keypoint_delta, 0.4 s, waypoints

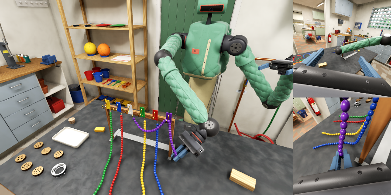R 118 578 442, -75 57 -32, -39 0 92, 10. L 622 262 696, -90 7 -42, -41 12 90, 110. Camera 656, -1 51 86, 100 2 0

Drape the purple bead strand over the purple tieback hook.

R500500500508500483493500518 L500500500500500499500500499
